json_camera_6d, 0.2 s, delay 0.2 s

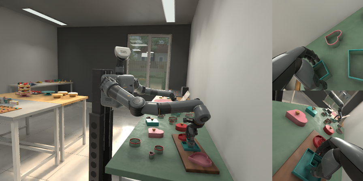R 334 305 981, -5 99 12, 5 -12 99, 38, tips 17 19 123, 26 73 124, 6 73 125, -14 43 57. L 492 238 1840, -4 99 13, -100 -5 8, 63, tips 17 -7 124, 27 -86 125, 6 -86 125, -13 -40 67. Base. Camera 481, 5 -99 -13
{"right": {"position": [0.334, 0.305, 0.981], "rotation": [-0.997, -0.056, 0.048, 0.055, -0.120, 0.991], "gripper": 0.038, "thumb": [0.017, 0.019, 0.123], "index": [0.026, 0.073, 0.124], "middle": [0.006, 0.073, 0.125], "ring": [-0.014, 0.043, 0.057]}, "left": {"position": [0.492, 0.238, 1.840], "rotation": [-0.084, 0.122, -0.989, -0.996, -0.048, 0.079], "gripper": 0.063, "thumb": [0.017, -0.007, 0.124], "index": [0.027, -0.086, 0.125], "middle": [0.006, -0.086, 0.125], "ring": [-0.013, -0.040, 0.067]}, "base": [0.000, 0.000, 0.000]}

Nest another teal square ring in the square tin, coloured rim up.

{"right": {"position": [0.333, 0.324, 0.983], "rotation": [-0.997, -0.055, 0.049, 0.055, -0.120, 0.991], "gripper": 0.023, "thumb": [0.018, 0.026, 0.122], "index": [0.026, 0.069, 0.124], "middle": [0.006, 0.070, 0.124], "ring": [-0.013, 0.043, 0.057]}, "left": {"position": [0.492, 0.242, 1.840], "rotation": [-0.084, 0.122, -0.989, -0.996, -0.047, 0.079], "gripper": 0.063, "thumb": [0.017, -0.007, 0.124], "index": [0.027, -0.087, 0.125], "middle": [0.006, -0.086, 0.125], "ring": [-0.013, -0.040, 0.066]}, "base": [0.000, 0.000, 0.000]}
